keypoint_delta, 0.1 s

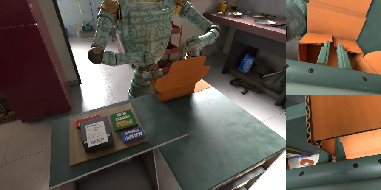R 74 548 742, 25 74 -62, 93 0 38, 9. L 276 523 848, 2 100 -2, 36 -3 -93, 18. Base. Camera 1412, -1 61 79, 100 2 0

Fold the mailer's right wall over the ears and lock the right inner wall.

R499503499511500503495498496 L502512500501501499497500507 B500500500
